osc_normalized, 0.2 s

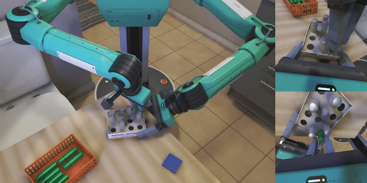R 611 21 72, -21 16 -97, -61 -79 0, 22. L 641 24 24, 11 -85 -51, -99 -13 0, 97. Camera 1116 22 696, -68 0 -74, 0 100 0

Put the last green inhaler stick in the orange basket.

[-0.007, 0.006, -0.051, 0.000, 0.000, 0.000, 0.60, 0.000, 0.000, 0.000, 0.000, 0.000, 0.000, -0.68]
